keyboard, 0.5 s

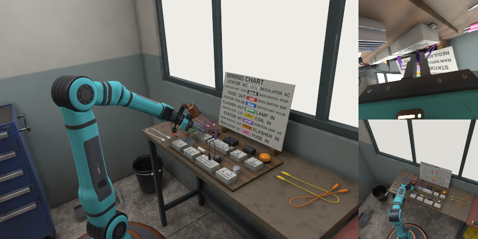R 68 596 1239, 86 51 -7, 8 0 100, 9. Base. Camera 658, -4 39 92, 100 10 0

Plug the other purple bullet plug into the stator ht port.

> x9
